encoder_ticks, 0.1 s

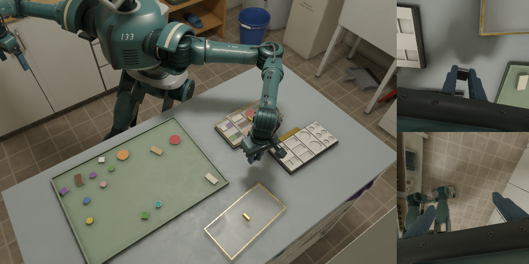R joints 51 82 -23 125 -77 116 -137, 310 -367 170, 0 0 -100, 0 -100 0, 110. L joints 93 117 -90 103 90 -92 40, 214 603 58, 0 -1 -100, 80 -60 0, 21. Torso joints 336. Base. Camera 812 702 958, -54 -28 -79, -47 88 0
2631,2984,1782,3471,1171,3364,487,110,3100,3377,1020,3222,3070,998,2501,21,336,0,0,2048

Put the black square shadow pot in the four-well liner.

2622,2991,1780,3475,1167,3352,484,110,3114,3390,1009,3093,3053,998,2399,13,340,0,0,2048
